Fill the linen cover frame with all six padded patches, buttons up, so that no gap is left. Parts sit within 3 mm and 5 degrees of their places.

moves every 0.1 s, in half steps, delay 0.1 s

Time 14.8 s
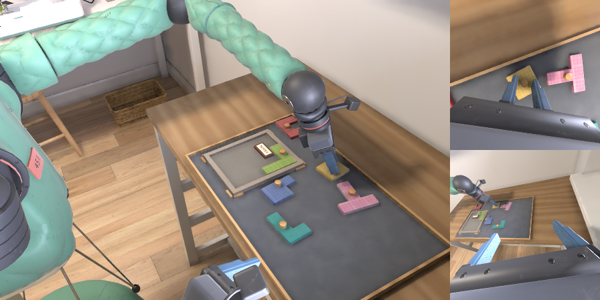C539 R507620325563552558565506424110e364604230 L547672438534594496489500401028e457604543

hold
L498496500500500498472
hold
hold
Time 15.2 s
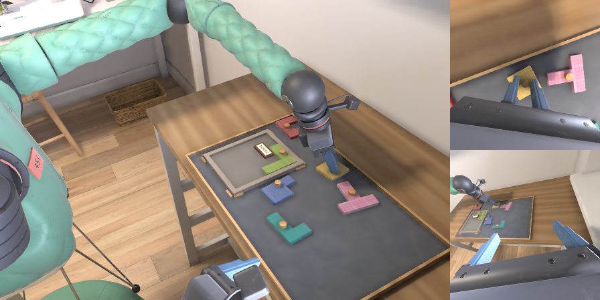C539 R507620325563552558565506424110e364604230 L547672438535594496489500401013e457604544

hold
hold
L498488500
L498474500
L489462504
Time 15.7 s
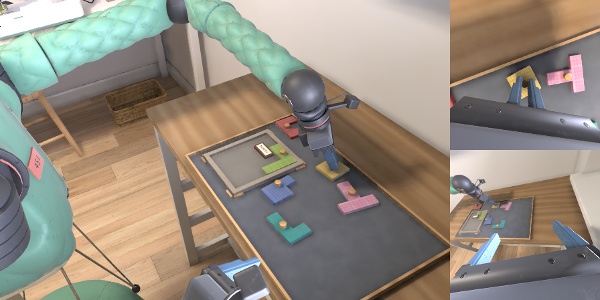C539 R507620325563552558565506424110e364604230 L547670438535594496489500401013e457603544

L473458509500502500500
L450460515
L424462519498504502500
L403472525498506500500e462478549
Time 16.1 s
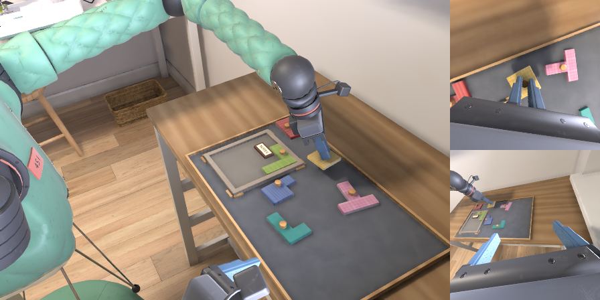C539 R507620325563552558565506424110e364604230 L538662440535594496488500401013e452599550

L389486529500506500500e455486558
L379496531500506502500e453494559
L379500531500508502500e452498555
L379500531500508502500e450494553
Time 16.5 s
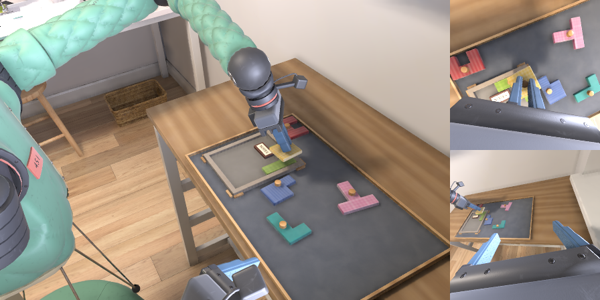C539 R507620325563552558565506424110e364604230 L517660445535594494483500401013e444596560

L381498530500506502500
L389502529500506502500
L399510525500506502500
L420518520
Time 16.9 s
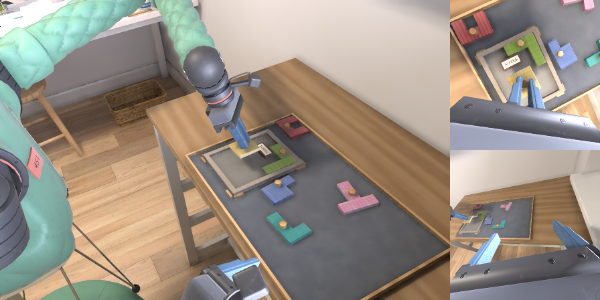C539 R507620325563552558565506424110e364604230 L494661451534594492479500402013e433595572

L445522513500502502500
L469526509500502500500
L487526504e500514502
L494520501
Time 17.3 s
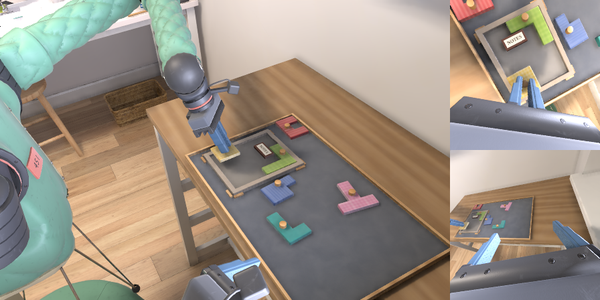C539 R507620325563552558565506424110e364604230 L484666454534594492477500403013e428598577

hold
L498500500
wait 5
L498498500
L498502500
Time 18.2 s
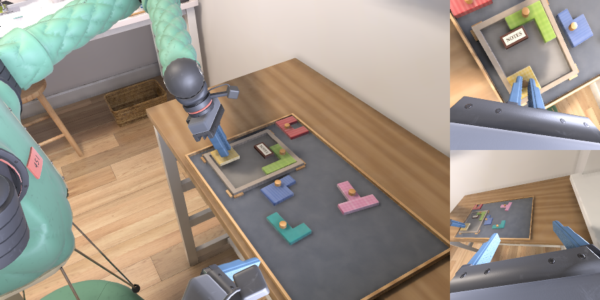C539 R507620325563552558565506424110e364604230 L484668454534594492477500403013e428599577

L496506501
L494508501
L492506501
L494504501
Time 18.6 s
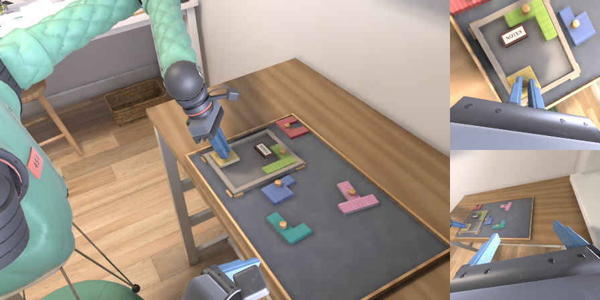C539 R507620325563552558565506424110e364604230 L484670454534594492477500403013e428600577

L496504503
hold
hold
L498498500500500500500
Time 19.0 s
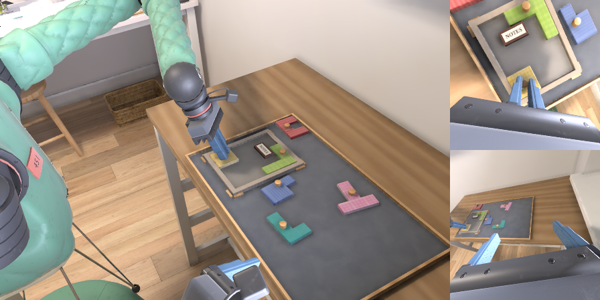C539 R507620325563552558565506424110e364604230 L483671454534594492477500403013e428601577

hold
hold
hold
L498498500500500500515
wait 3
L498496502
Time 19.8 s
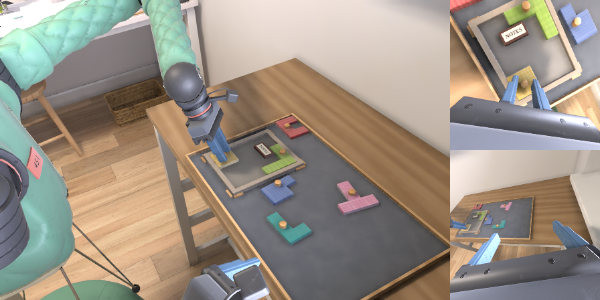C539 R507620325563552558565506424110e364604230 L483671454534594492477500403028e428601577

L498482502
L498468500
L507460491500506500500
L521460480500516500500
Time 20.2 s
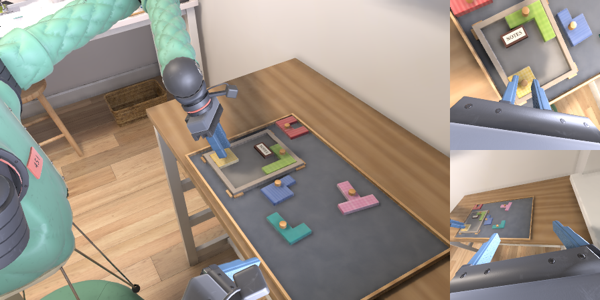C539 R507620325563552558565506424110e364604230 L483667454534594491477500403028e427600577

L542468460500530500500
L561476443500544500500e547494455
L577486428500554500500
L584494423500560500500
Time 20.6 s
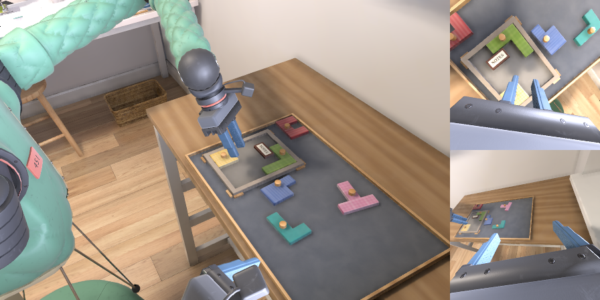C539 R507620325563552558565506424110e364604230 L494661444530594484453500412028e433597572

L579508426500556500500
L570516435500550498500
L552522451500538498500
L535526468500526498500e531528466
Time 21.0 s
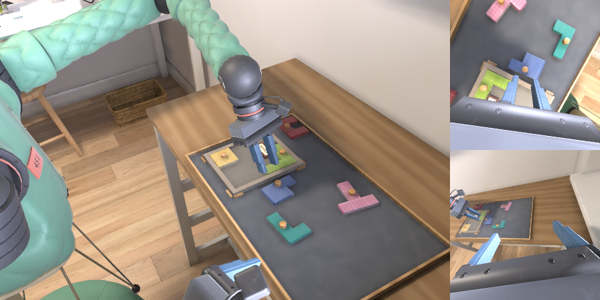C539 R508620325563552558565506424110e364604230 L510664430521594474423500436028e445602560

L516528485500514498500e519520479
L503528495
L498520500
L498516500
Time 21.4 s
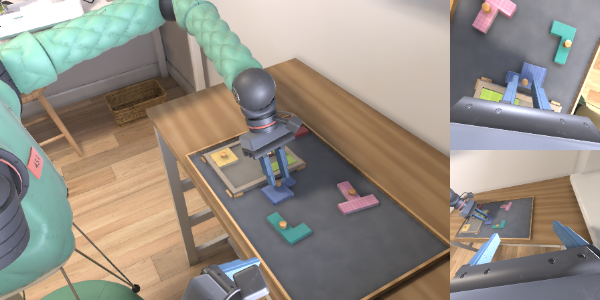C539 R507620325563552558565506424110e364604230 L514670426519594473418500443028e450606555

L498508500
hold
hold
L498496500500500500472
hold
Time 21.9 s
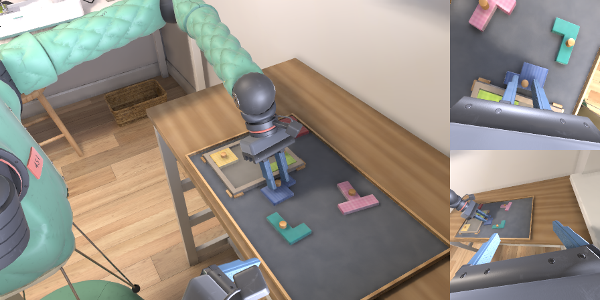C539 R507620325563552558565506424110e364604230 L514672426520594472418500443028e450608555

hold
L498498502
L498496502
L498484502
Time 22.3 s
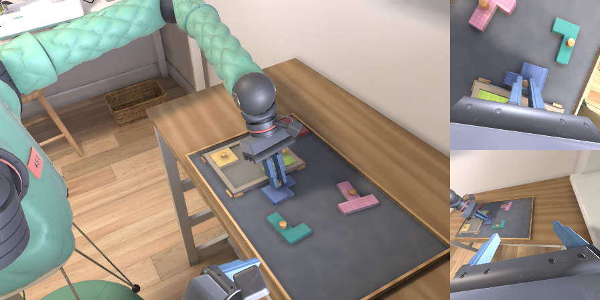C539 R507620325563552558565506424110e364604230 L514672426520594473418500443013e450608555

L496470501500498500500
L492460503500490500500
L487458506500480500500
L475460510500464500500
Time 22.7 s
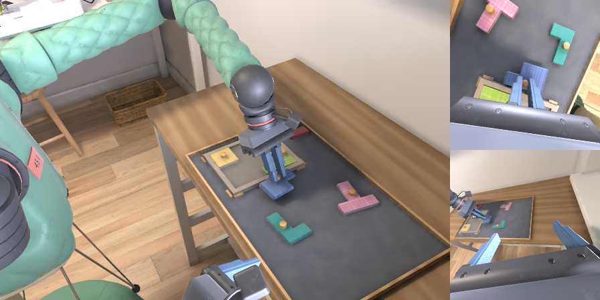C539 R507620325563552558565506424110e364604230 L513666427521594473421500439013e449605555

L466466514500446500500
L459478519500432500500e494460499
L453488522500424500500e497458492
L453496522500422500500e502466487
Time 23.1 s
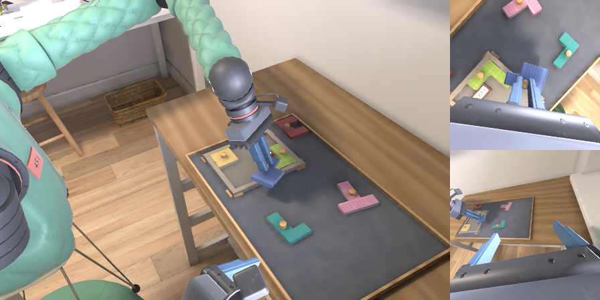C539 R507620325563552558565506424110e364604230 L506660430530594484452500412013e447597557

L453498522500420500500e507472483
L451498523500420500500e510476478
L451498523500422502500e514478473
L453502522500426502500
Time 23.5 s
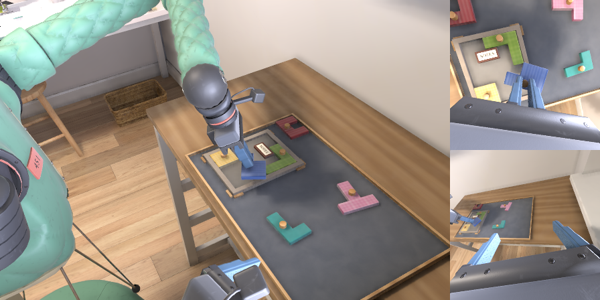C539 R507620325563552558565506424110e364604230 L495660435534594504515500401013e448589553

L461508519500436500500
L468518516502450500500
L477522510502466502500
L487526504
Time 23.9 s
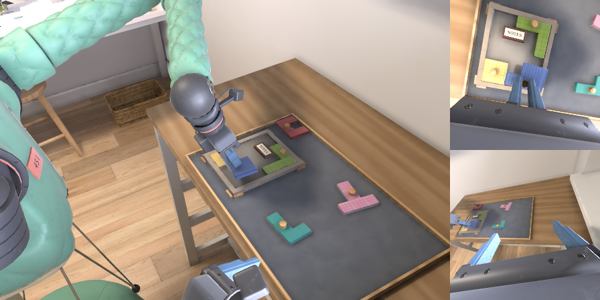C539 R507620325563552558565506424110e364604230 L489663438530594516547500412013e449588551

L494526501500494500500
L498516500
L498504500
hold
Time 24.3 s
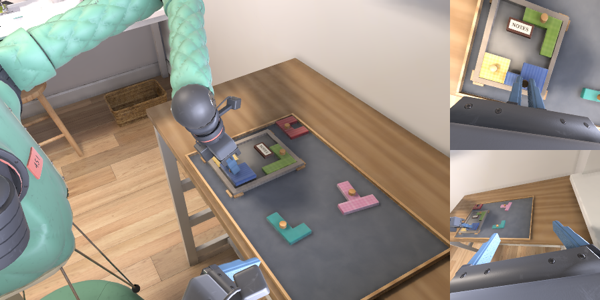C539 R507620325563552558565506424110e364604230 L488668438529594518552501414013e451591550

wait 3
L498498500
L498502500
L498506500
L496506501
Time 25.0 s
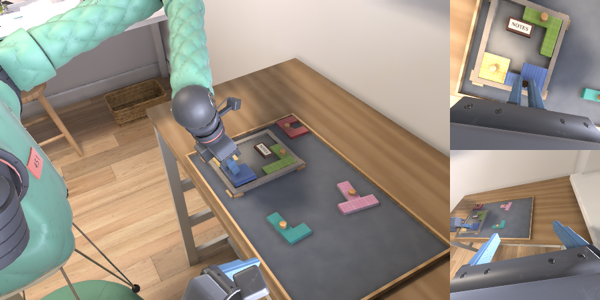C539 R507620325563552558565506424110e364604230 L488669438529594518551501414013e451591550

L494506499
L496504499
L498504498
L498502500
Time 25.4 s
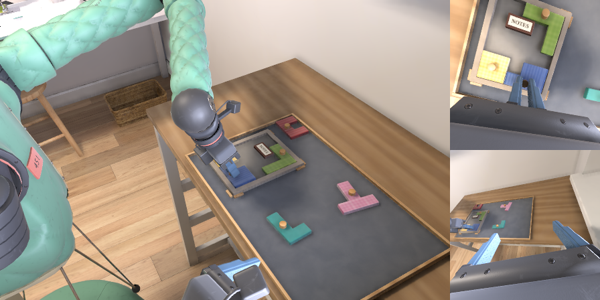C539 R507620325563552558565506424110e364604230 L488670438529594518551501414013e452593549

hold
hold
L498498500500500500515
hold
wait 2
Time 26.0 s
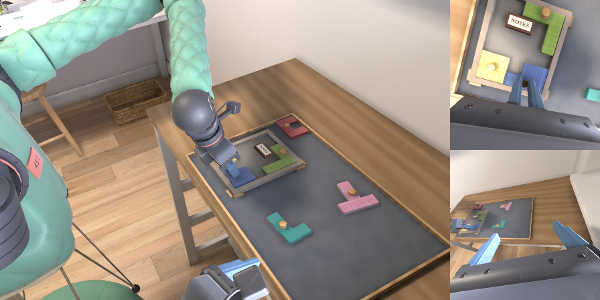C539 R507620325563552558565506424110e364604230 L488671437529594518551500414021e452593549

L496490503
L496474503e498484498
L501462496e499476494
L508458485500502500500e506478485
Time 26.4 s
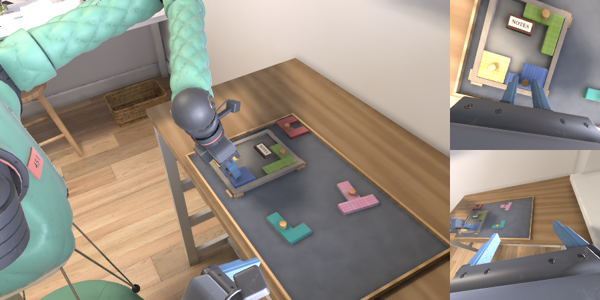C539 R507620325563552558565506424110e364604230 L488669438529594518551500414028e451591550

L519464466500504500500e519486466
L533472446500504498500e532490448
L544484428500504498500e542498428
L550492414500506500500e548504415
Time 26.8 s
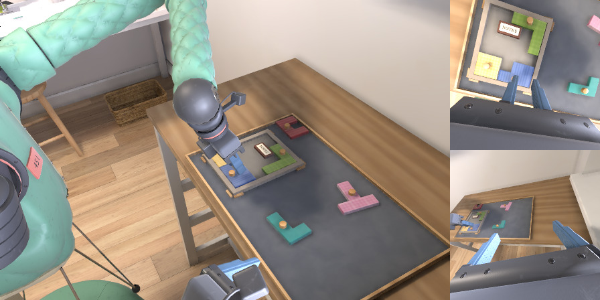C539 R507620325563552558565506424110e364604230 L492662431529594517550500413028e454587543

L554494410500508500500e548508411
L555494407500508498500e547510405
L552500412499506496500e541514410
L547512419499506496500e536518415
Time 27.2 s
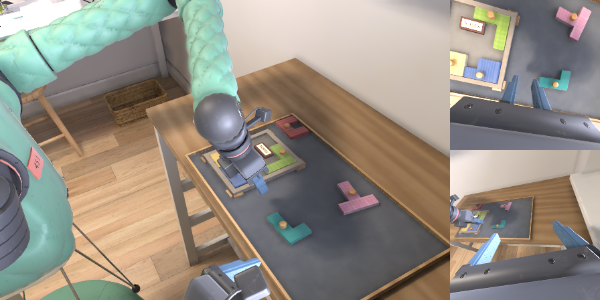C539 R507620325563552558565506424110e364604230 L505661410530594516545501411028e465588521

L540522434500506498500
L527526455
L516526475498502498500
L505526491
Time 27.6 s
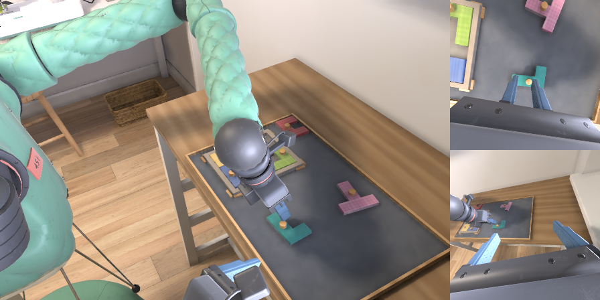C539 R507620325563552558565506424110e364604230 L513666398531594515543500409028e470592511

L498524498
L498518500
L498512500
L498504500
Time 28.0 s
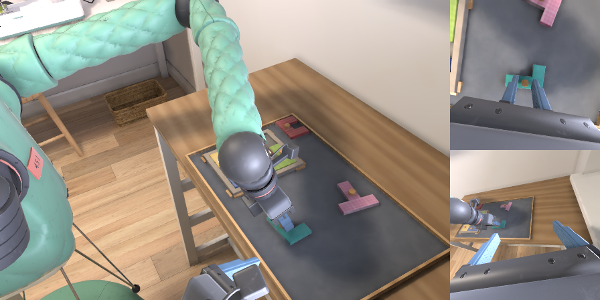C539 R507620325563552558565506424110e364604230 L514671397532594514542499409028e470595510

hold
hold
L498496502500500500472
hold
hold
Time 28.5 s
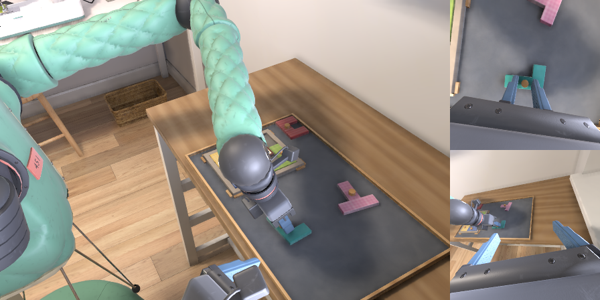C539 R507620325563552558565506424110e364604230 L514671397532594514542499409028e470595510

hold
L498496500
L498484500
L496470501500502500500
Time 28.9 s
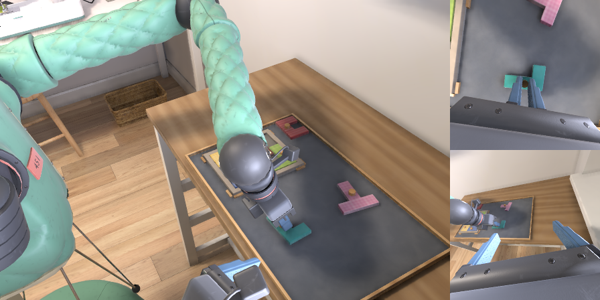C539 R507620325563552558565506424110e364604230 L514671397532594514542500409013e470595510

L496460511500510500500
L494458523500520500500
L494460546500540500500
L490466563500558500500
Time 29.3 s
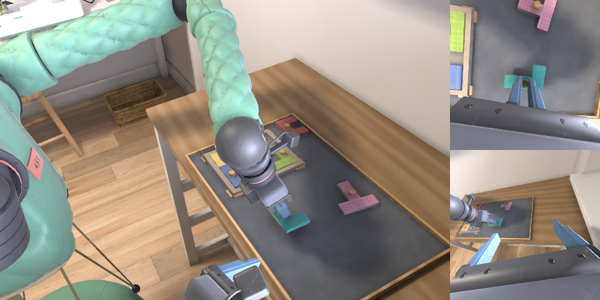C539 R507620325563552558565506424110e364604230 L513664400533594511532500405013e469592514

L489478579500574500500e454506613
L486490587498584500500e444516623
L485496590498586500500e438530624
L485498592500586500500
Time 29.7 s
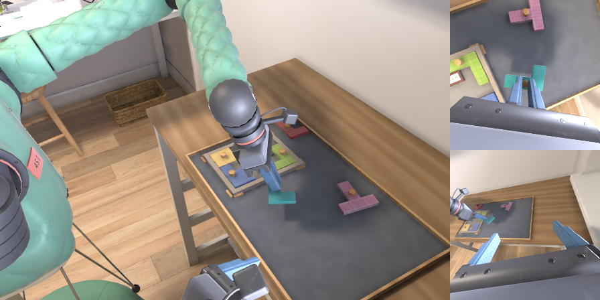C539 R507620325563552558565506424110e364604230 L511660416534594492479500402013e459591537

L485498590500586500500
L484498586500584500500
L485502580500578500500
L486508571500568500500
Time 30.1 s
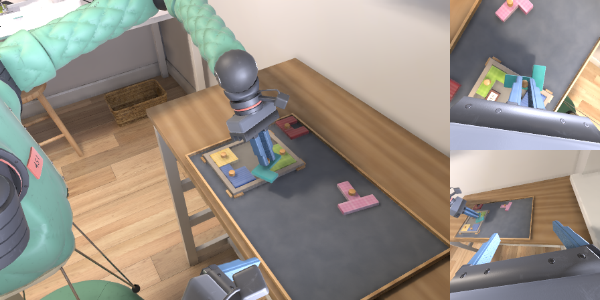C539 R507620325563552558565506424110e364604230 L508660435523594474426500432013e444600561

L489516557500554500500
L493520540500538500500
L495526521500520500500
L497526509e502512498
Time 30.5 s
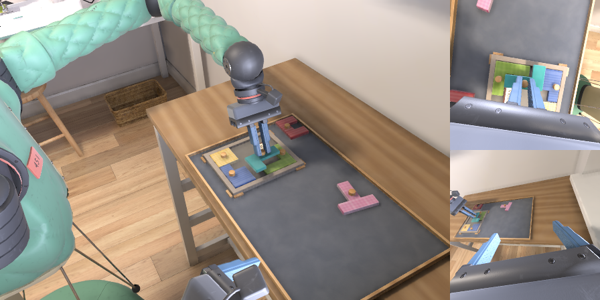C539 R507620325563552558565506424110e364604230 L506664445513594467408499462013e435608571

L498518500e507506493
L498504500
L498498500500500500500
L496500503
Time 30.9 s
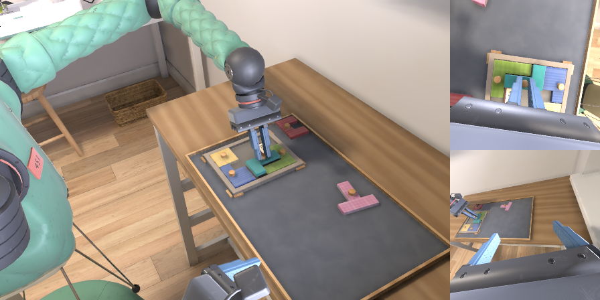C539 R507620325563552558565506424110e364605230 L506668446513594467407500463013e435609572

hold
L498496500
L500498498
L500502500
L498506500
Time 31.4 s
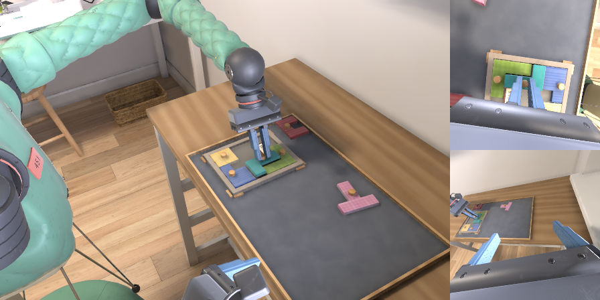C539 R507620325563552558565506424110e364605230 L506668445512594467407499463013e435610572

L498506500
L498506500
L498504500
L496504501
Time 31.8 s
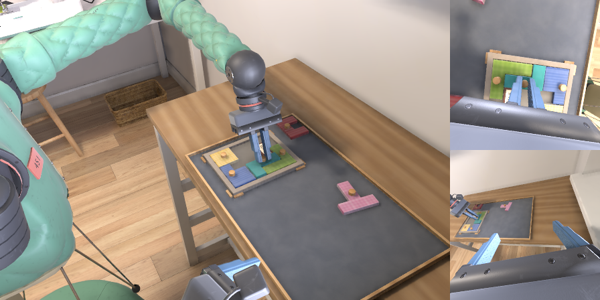C539 R507620325563552558565506424110e364605230 L507670445512594467407499463013e435611572

L496502501
hold
hold
hold
L498498502500500500515
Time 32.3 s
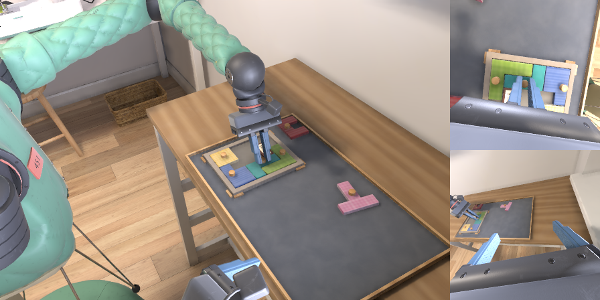C539 R507620325563552558565506424110e364605230 L506670445513594467407500463013e435611572

hold
hold
hold
hold
L498484500
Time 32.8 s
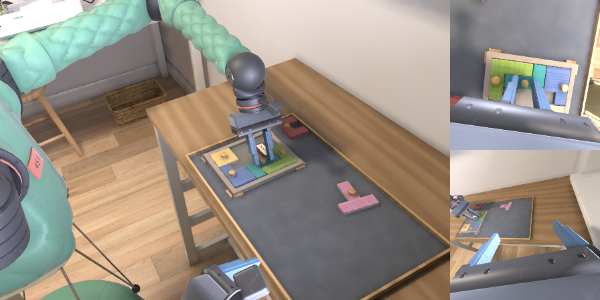C539 R507620325563552558565506424110e364605230 L506671446513594467407499463028e435611572

L498468498
L509458492500494500500
L522460484500486500500
L546466470500474500500
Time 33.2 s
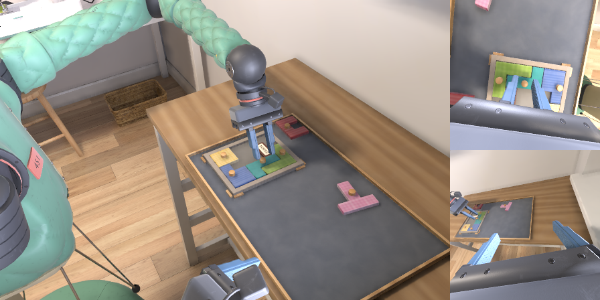C539 R507620325563552558565506424110e364605230 L508665444513594468408499460028e436609571

L570476456500462498500
L589486440500450498500e567474420
L598494435500444498500e573472404
L602496432500442498500
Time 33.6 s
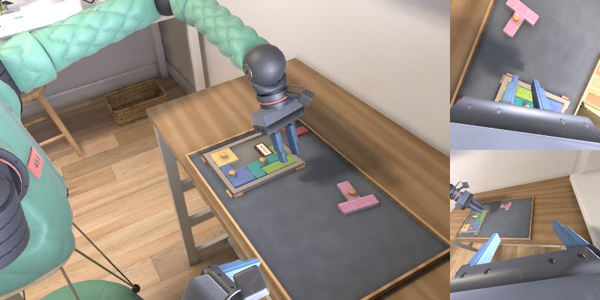C539 R508620325563552558565506424110e364604230 L524661434522594473424499435028e446603560

L604498432500440498500
L595504437500444498500
L586514443500450498500
L562522461502464498500
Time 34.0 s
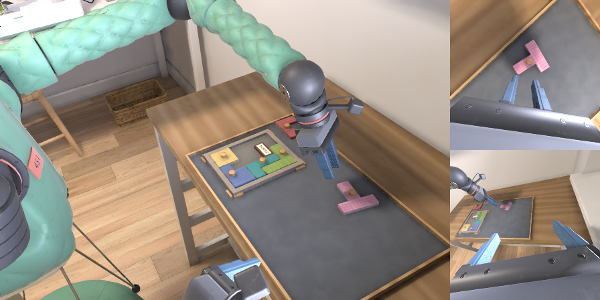C539 R507620325563552558565506424110e364604230 L545662421531594484456499410028e459599539

L540526475502476498500
L522526488499486496500
L507526495
L500522500
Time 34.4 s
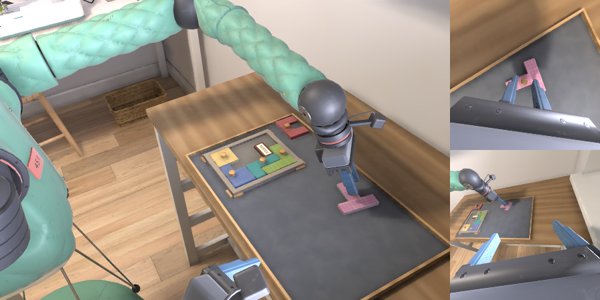C539 R507620325563552558565506424110e364604230 L553668416534593489471500404028e465601527

L496518501500500500500
L498508500
L498500500
hold
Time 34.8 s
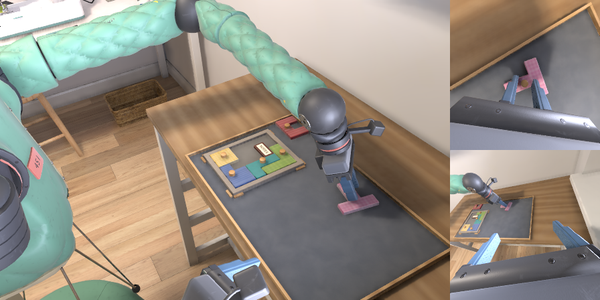C539 R507620325563552558565506424110e364604230 L553672415534593489471500404028e466604527

hold
L498496502500500500472
hold
hold
hold
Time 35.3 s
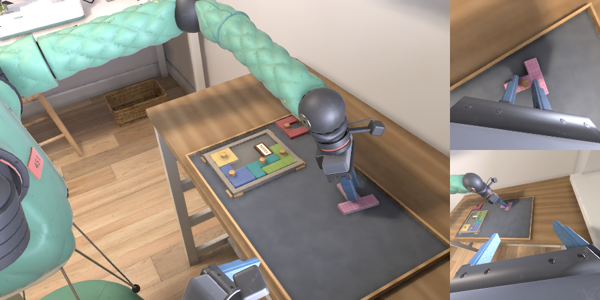C539 R507620325563552558565506424110e364604230 L553671416534594489471500404018e466604527

hold
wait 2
L496486501
L496470501
L487458508e496474501
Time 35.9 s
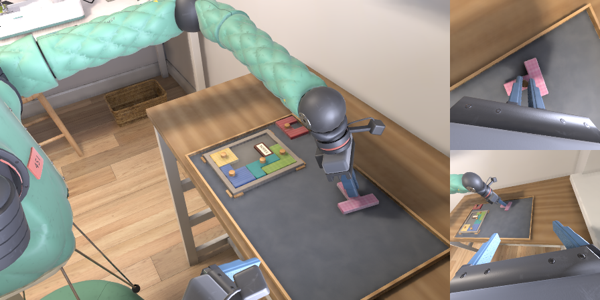C539 R507620325563552558565506424110e364604230 L553670415534594489471500404013e466603527

L473456519500498500500e490472514
L449460535500494500500
L426466553500492500500
L406476567500492500500
